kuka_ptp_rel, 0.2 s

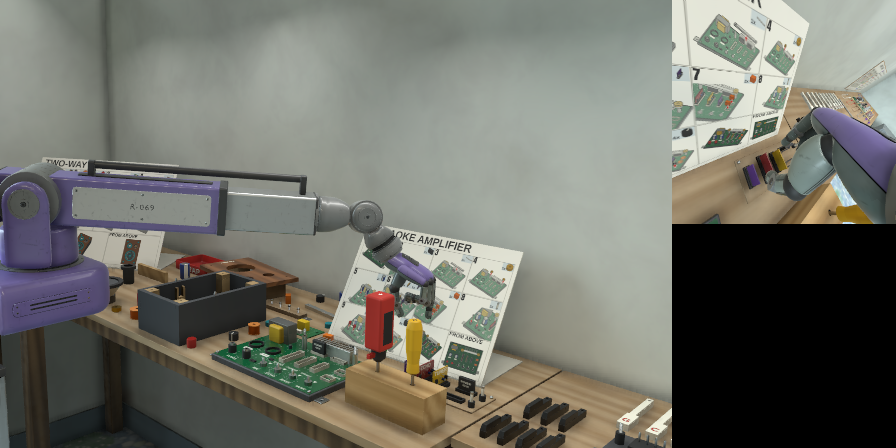R joints 40 86 157 -11 -51 19, 620 -485 148, 1 1 -100, 58 -81 0, 23, tips 15 18 122, 15 76 123, 7 36 87, -8 31 78, -18 32 70. Torso joints 690. Base. Camera -592 -1382 646, 72 67 -21, 69 -73 3

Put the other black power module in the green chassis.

PTP_REL {A1 1.07, A2 -0.19, A3 40.3, A4 -7.19, A5 -3.42, A6 12.94}
GRIP(22.6)
